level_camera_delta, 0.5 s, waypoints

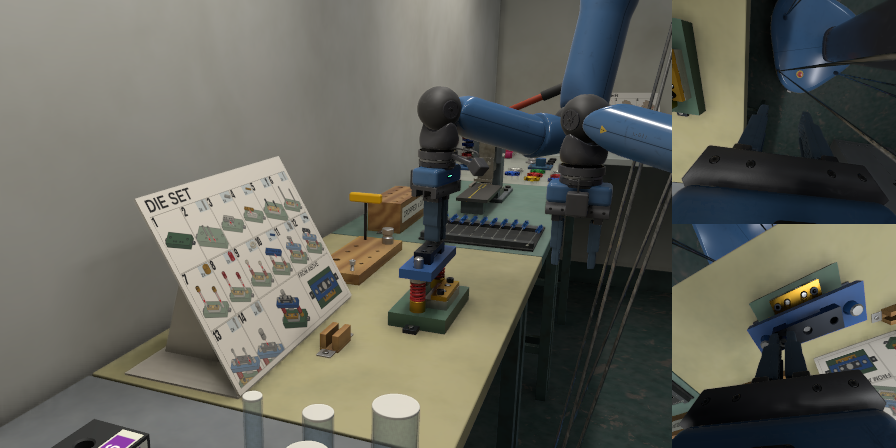R 179 312 1164, 0 100 0, -60 0 -80, 10. L 384 318 1032, 0 100 0, 92 0 -40, 44. Base. Camera 450, 0 25 97, 100 0 0

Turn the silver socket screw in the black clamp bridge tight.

R500500500500593500490 L500500500500500500500 B500500500
